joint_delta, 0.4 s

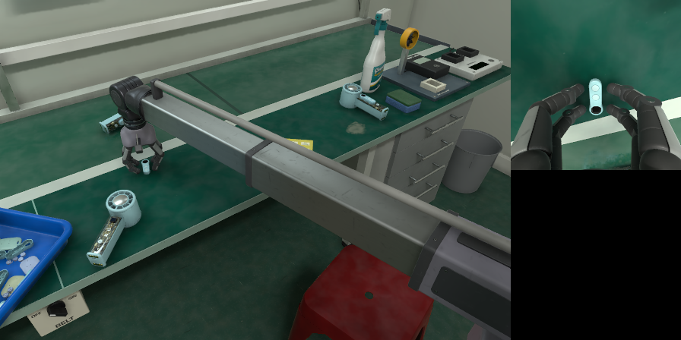R joints -79 314 317 -2 -86 -58, 281 1105 18, 6 7 -100, -73 69 0, 33, tips 18 -25 147, 18 25 147, -18 24 147, -18 -24 147. Torso joints 790. Camera -333 369 708, 68 39 -62, 50 -87 -1

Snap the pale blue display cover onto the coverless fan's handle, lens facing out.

R500500500500501500488t500507500i500493500m500493500r500506500
